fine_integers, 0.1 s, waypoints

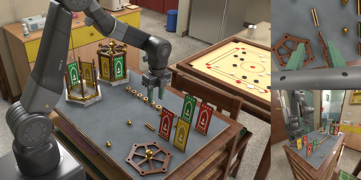R 533 -116 196, 0 1 -100, 99 -17 0, 42. Base. Camera -136 -717 830, 57 61 -55, 74 -68 0
53289,-11567,19647,-23958,-20225,-34,4174,0,0,0

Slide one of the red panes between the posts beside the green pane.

54039,-16749,18384,-22519,-21926,20,4174,-4,-21,-3
